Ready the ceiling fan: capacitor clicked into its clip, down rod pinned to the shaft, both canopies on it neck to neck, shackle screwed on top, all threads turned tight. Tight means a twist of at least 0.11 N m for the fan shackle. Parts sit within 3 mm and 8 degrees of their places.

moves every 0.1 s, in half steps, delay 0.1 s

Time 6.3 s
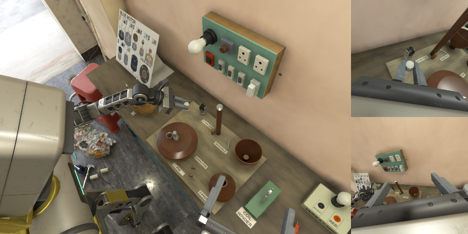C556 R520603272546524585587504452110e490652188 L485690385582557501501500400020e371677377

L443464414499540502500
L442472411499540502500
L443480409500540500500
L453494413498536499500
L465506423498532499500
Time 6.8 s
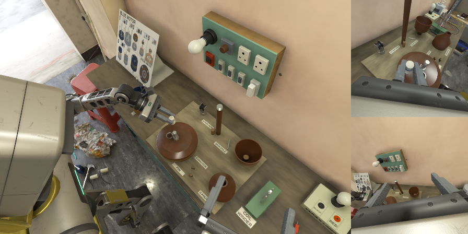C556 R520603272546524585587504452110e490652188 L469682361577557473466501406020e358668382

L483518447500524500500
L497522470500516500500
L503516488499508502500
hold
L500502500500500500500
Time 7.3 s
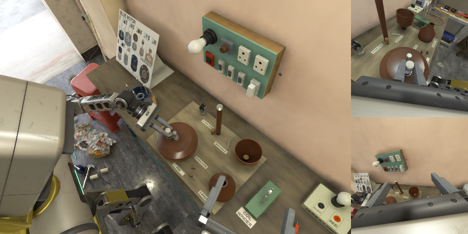C556 R520603272546524585587504451110e490652188 L467686351571558460451500413020e357669381

L500500500
hold
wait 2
L500506500
L499512502
L499516502
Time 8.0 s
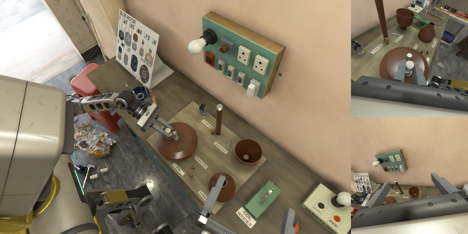C556 R520603272546524585587504451110e490652188 L467686351572557460451500413020e357669381

L500516500
L501516498
L500518500499500502500
L499518502501500503500
L499524502
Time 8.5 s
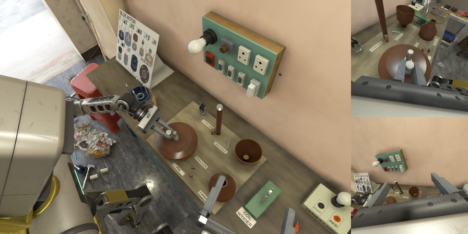C556 R520603272546524585587504451110e490652188 L466690351572557460451500413020e356670380

L500524500
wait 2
L500518500
L500510500501500503500
L500504500
L500498500502500501500
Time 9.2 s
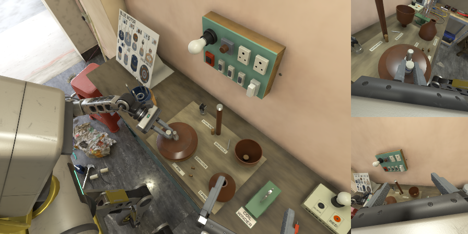C556 R520603272546524585587504451110e490652188 L466690351572557460451500413020e356670380

hold
hold
hold
L500496500500500500511
hold
hold
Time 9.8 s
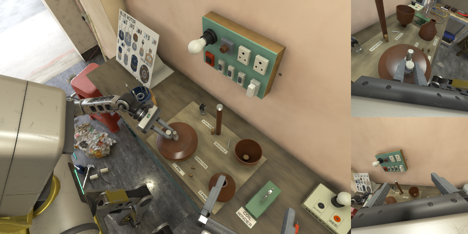C556 R520603272546524585587504451110e490652188 L466690351572557460451500413031e356670380

L499502502
hold
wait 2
L487490506
L475478515
L465472519
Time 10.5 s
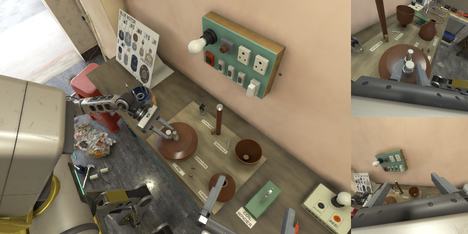C556 R520603272546524585587504451110e490652188 L465689352572557460451500413031e355668381

L469470516
L495468504498498499500
L529470487498496499507
L562476472499494497500
L580480464498492496520
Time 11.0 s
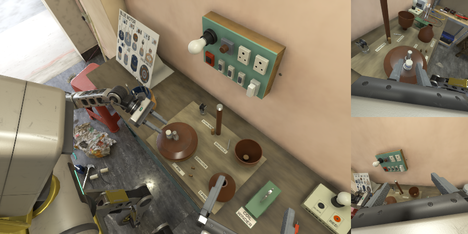C556 R520603272546524585587504451110e490652188 L463681354573557461453499412038e352664383

L591486462498490496500
L596492462499490497520
L597498463499490497500
L597502463498488496519
L596506465498488496500
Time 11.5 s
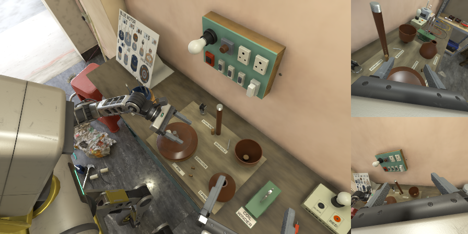C556 R520603272546524585587504451110e490652188 L487678344577554466460500408078e380676378

L597510468499490497513
L598514470499490497500
L597516472500490496500
L586518478500490496500
L571518483499492497500
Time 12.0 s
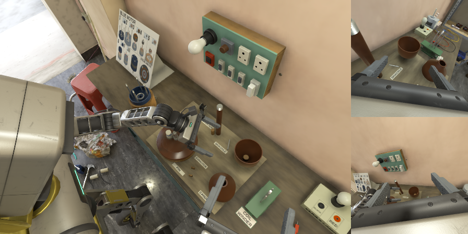C556 R520603272546524585587504451110e490652188 L513680335582551473469500405110e404680366

L551518489
L532514494501496498500
L515510498
hold
hold
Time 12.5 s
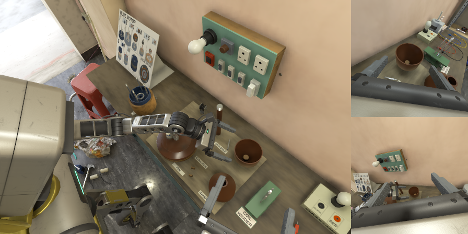C556 R520603272546524585587504451110e490652188 L526684332583550477473500404110e413679359

hold
hold
L511508497
L526516492
L538522488
L542524488
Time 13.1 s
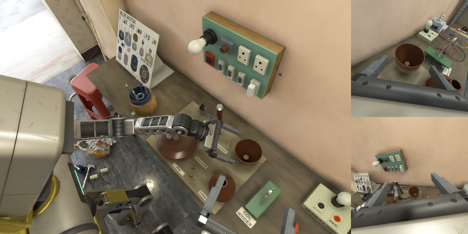C556 R520603272546524585587504451110e490652188 L529686331583550477473500404110e415679358

L541526487
L538524488
L536520491
L532518494
L525516494
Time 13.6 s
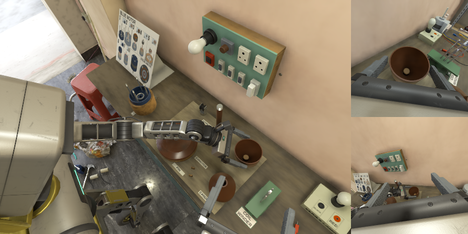C556 R520603272546524585587504451110e490652188 L540692328583550477473500404110e423676352

L518512494
L511506497
hold
hold
L497500501500500500483
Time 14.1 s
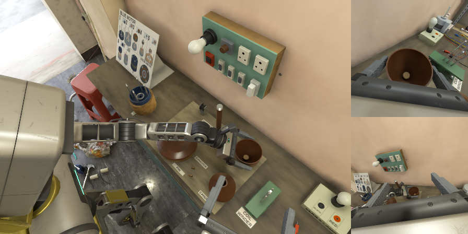C556 R520603272546524585587504451110e490652188 L543694327584550477473500404110e426674349

hold
L500500500
hold
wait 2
L500482500
R501502503 L500460500
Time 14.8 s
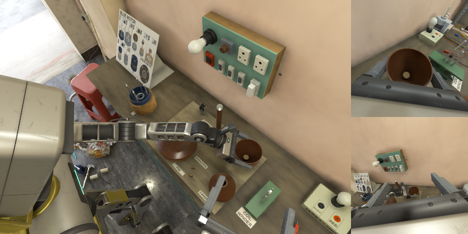C556 R520603272546524585587504451110e490652188 L543694327584550477473500404096e426674350

R499514513499498502500 L497442501
R496530530497496501500 L491434499499498502500
R495552551495496501500 L465432500
R493568566493494500494 L434436500498498499500
R490576574493492500500 L413444508498498499500e450528528
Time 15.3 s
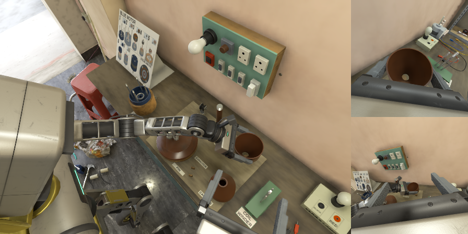C556 R519609278544526586588504453110e490654189 L540679327583550478474500403096e426672353

R492578575492492502492 L406448516499498502500
R493580577492494502500 L406452527499498502500
R493580577492494502491 L407456537
R491578576493492503500 L410460548
R492578575493492503491 L416462557500500500500
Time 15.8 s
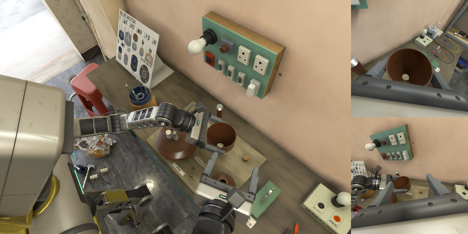C556 R517631299538533586591502459087e492661198 L516665332584550479476499403096e412677363

R494580576492492502500 L424462566500498500500
R494580576492492502491 L429464574
R494578576492492502500 L434468582e440484545
R494578576492494502491 L440468587
R494578576492494502500 L447470592
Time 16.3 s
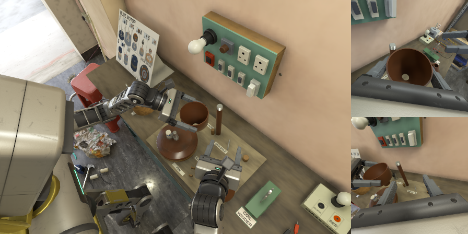C556 R515652319531540586594501466069e491671213 L495656350584550480477499403096e396675376

R493576577492492502497 L451470596500498500500
R494576576492492502500 L454472598
R495574574493494500500 L458472601e457474525
R498568569495494501500 L460474600e464476520
R499558563495494501500 L460476600e470474519
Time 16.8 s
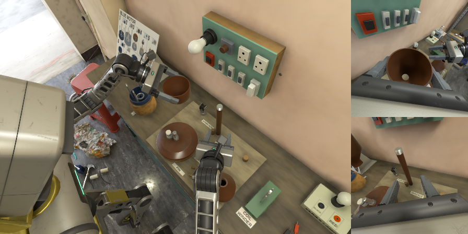C556 R514673340525547585596500472057e488678229 L482647376584550480478499402096e381667385

R502540546496496502500 L462476601502498501500e477472519
R503524530497498501500 L466476599
R502512513 L469478589
L475484576
L484488558501500498500
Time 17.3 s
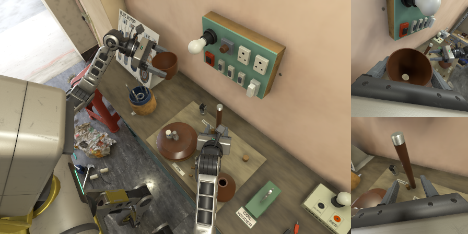C556 R514683351521550584597500475057e487678238 L472641402584550481478499402096e375660390

L492494537
L496496518
hold
hold
hold
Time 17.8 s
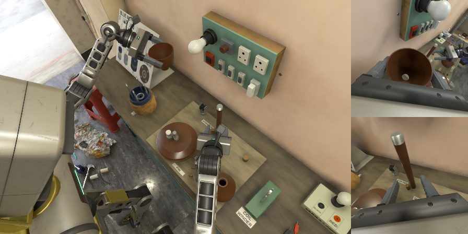C556 R514683351521550584597500475057e487678238 L469639411585550481478500402096e375657392

R504508512
R508516526
R508520533
R509520536
R509520536 L500500500
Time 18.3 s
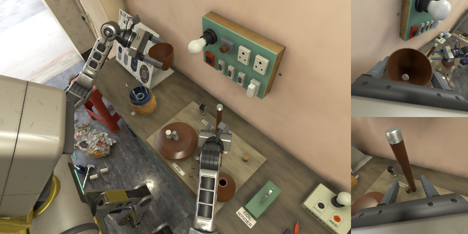C556 R515686356521550584597500475057e487678242 L470639411585550481478500402096e375657392

R508518533
R506516525
R504512516
R502506508
R501502503
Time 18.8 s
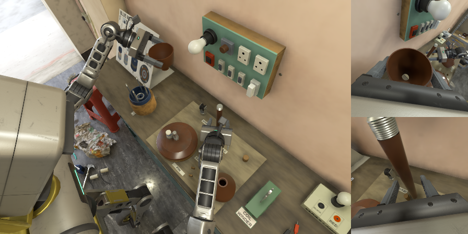C556 R517690363521550584597500475057e486677249 L470639411585550481478500402096e375657392

hold
R500498500500500500460
R500500500500500500460
R500500500500500500460
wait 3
R500500500500500500471
hold
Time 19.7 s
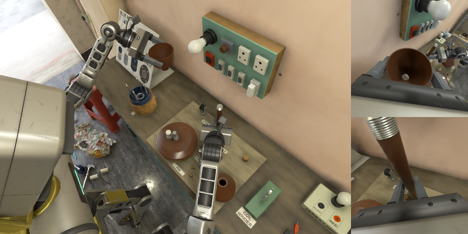C556 R517690364521550584597500475021e486677249 L470639411585550481478500402096e375657392

hold
hold
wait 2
R500480500
R500458500
R500440500500496500500
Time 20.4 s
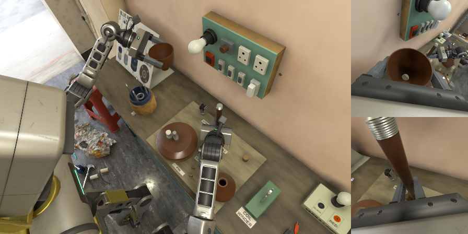C556 R517688364521550584597500475021e486677249 L470639411585550481478500402096e375657392

R494440499500490500500
R482442499500478500500
R467448496500466500500
R455454494502462501500
R447462491502462501500
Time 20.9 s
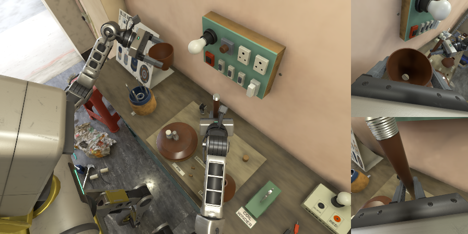C556 R512673363505550586600500494021e493670250 L470639411585550481478500402096e375657392

R443468489500462500500
R442468488500460500500
R440470487500460500500
R440472487500462500500
R440476487500462500500
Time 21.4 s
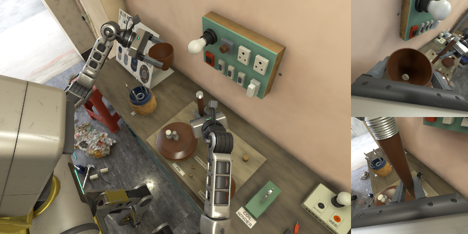C556 R497665360474550583595500530021e496665249 L470639411585550481478500402096e375657392

R439476484500460500500
R439478484500460500500
R439480484499462502500
R439484484499462502500
R439486484500462500500
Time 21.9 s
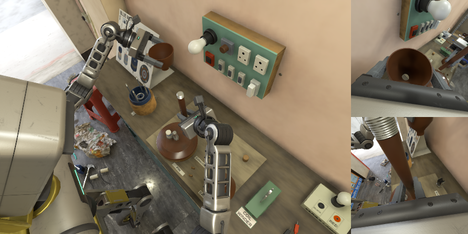C556 R480659356447550568579500562021e497662253 L470639411585550481478500402096e375657392

R445496483500466500500
R453506485500470500500e486506522
R471514490502478501500e487508518
R486514496502486501500
R497510498499492502500
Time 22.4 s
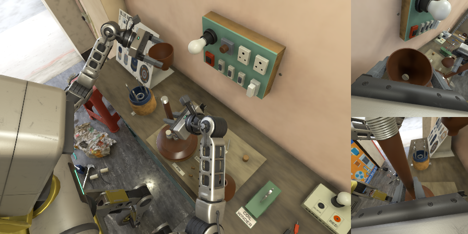C556 R469660352430550552559499580021e495662259 L470639411585550481478500402096e375657392

hold
hold
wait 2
R500506500
R500512500
R501516498
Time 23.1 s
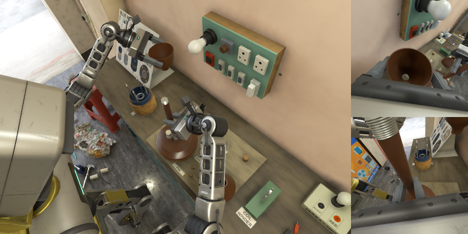C556 R468661352429550550557500582021e494662260 L470639411585550481478500402096e375657392

R501518498
R500522500
R500528500
R500530500
R500530500
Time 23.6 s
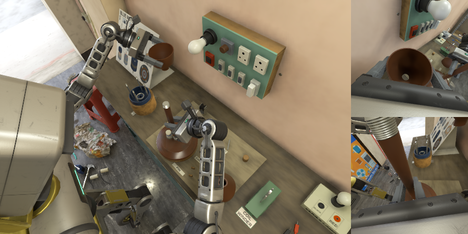C556 R468667352429550550557500582021e493664259 L470639411585550481478500402096e375657392

R500524500
R500518500
hold
hold
R500502500500500500516
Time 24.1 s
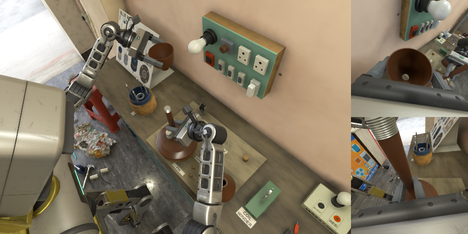C556 R468672352429550550557500582021e492667258 L470639411585550481478500402096e375657392

hold
hold
hold
hold
hold
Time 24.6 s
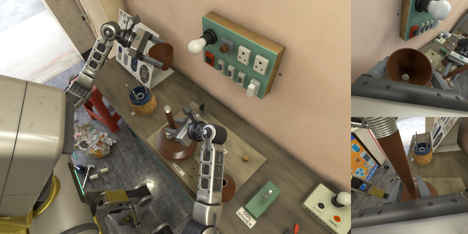C556 R468673352429550550557500582037e492667258 L470639411585550481478500402096e375657392

hold
hold
R515490490
R530478478
R542470469500502500500
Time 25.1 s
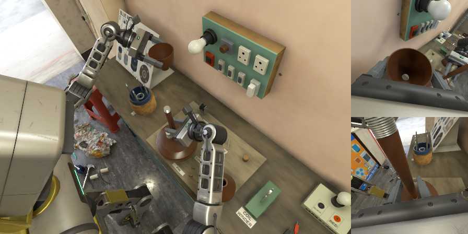C556 R469672352429550550557500582037e493666257 L469639411585550481478500402096e375657392

R546472470498504499500
R550484476497514498500
R549500485495526497500
R550514491492534498500
R553522494492538498497
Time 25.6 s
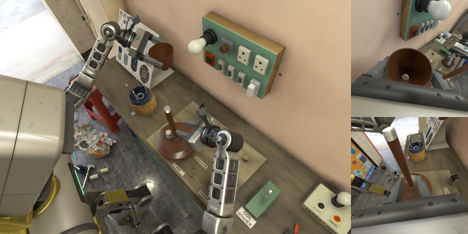C556 R482667345435552556566501575037e497664250 L470639411585550481478500402096e375657392

R554528496492540498500
R554530496492540498500
R554530496492538498500
R553532497492538498500e494512475
R553534497492538498500
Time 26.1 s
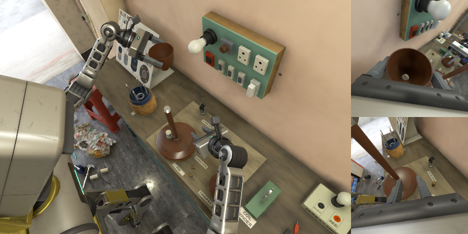C556 R496674344459558571588504547037e498666239 L470639411585550481478500402096e375657392

R553534494492538498495
R553534494492538498500
R551536496492538498500
R550536495492540498500
R550536495492540498497
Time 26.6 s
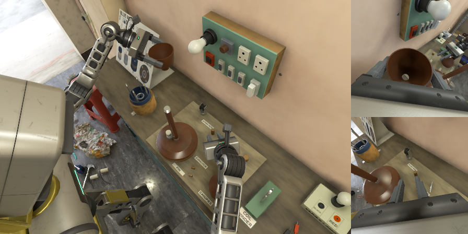C556 R510683342487564576599505513029e497668234 L470639411585550481478500402096e375657392

R547540496492538498500
R543542495492538498500
R535540496493534496500
R529538499493530496500
R516532500494524499500
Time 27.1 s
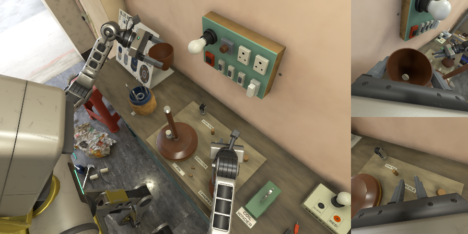C556 R522694341515569571598502478026e494671234 L470639411585550481478500402096e375657392

R506520501496516500500
R503508499
hold
hold
R500500500
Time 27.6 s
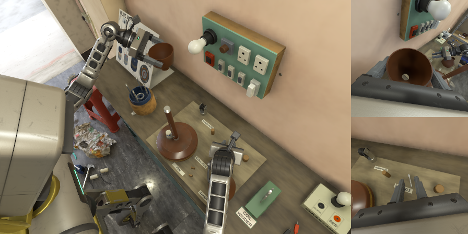C556 R525699341524571566594500466026e492673236 L470639411585550481478500402096e375657392

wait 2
R500512500500496500500
R500524500500492500500
R499534502500492500500
R498534503
R497530505
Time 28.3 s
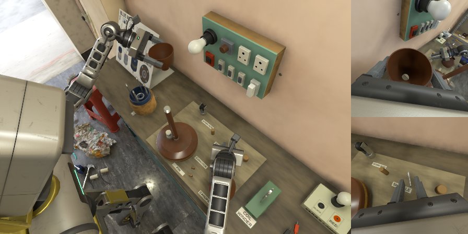C556 R525704342521571567596500470026e492674236 L470639411585550481478500402096e375657392

R498522503
R499516502
R499510502
hold
R500502500
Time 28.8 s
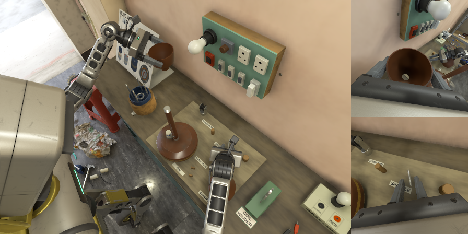C556 R524709342521571567596500470026e490675237 L470639411585550481478500402096e375657392

R500500500500500500474
hold
R500500500
hold
hold
